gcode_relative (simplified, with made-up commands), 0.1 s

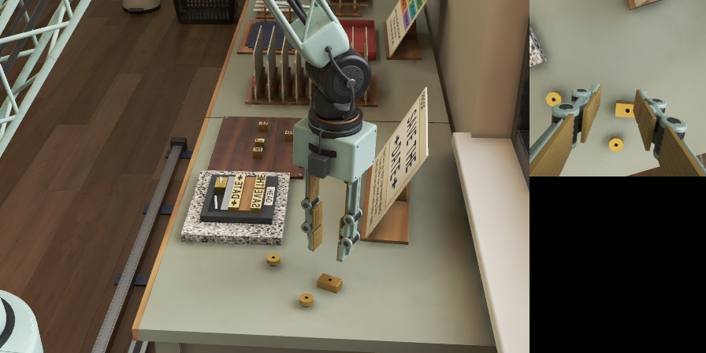R 363 -565 69, 2 2 -100, -41 -91 -2, 48. Base. Camera -830 -664 923, 84 15 -51, 17 -99 -2

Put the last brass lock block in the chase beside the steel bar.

G91 G1 X-3.3 Y-3.8 Z0.2 A0.0 B0.0 C0.9 S47.6
